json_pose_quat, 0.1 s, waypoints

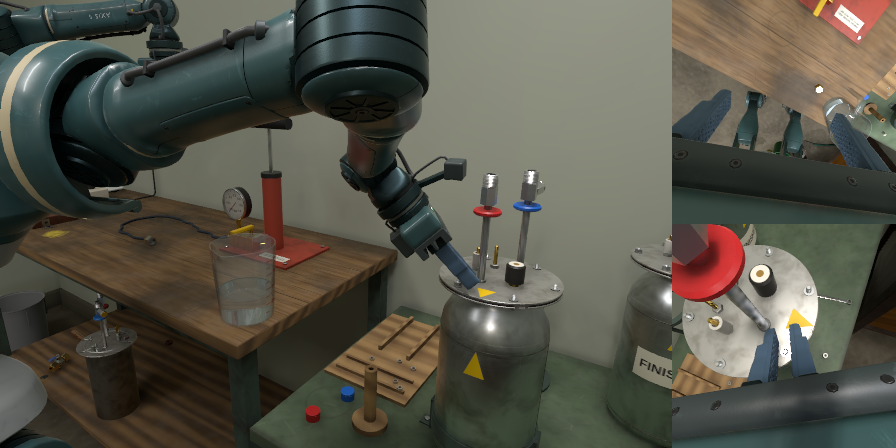R 282 -599 983, 14 -66 -74, -97 -23 2, 14. L 484 27 1175, 0 0 -100, 0 -100 0, 110. Base. Camera -317 -609 1231, 91 31 -29, 32 -95 0
{"right": {"position": [0.282, -0.599, 0.983], "rotation": [0.232, 0.734, -0.575, 0.277], "gripper": 0.014}, "left": {"position": [0.484, 0.027, 1.175], "rotation": [0.000, -1.000, 0.000, 0.000], "gripper": 0.110}, "base": [0.000, 0.000, 0.000]}

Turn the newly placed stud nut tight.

{"right": {"position": [0.289, -0.587, 0.983], "rotation": [0.230, 0.735, -0.573, 0.280]}, "left": {"position": [0.484, 0.027, 1.174]}}
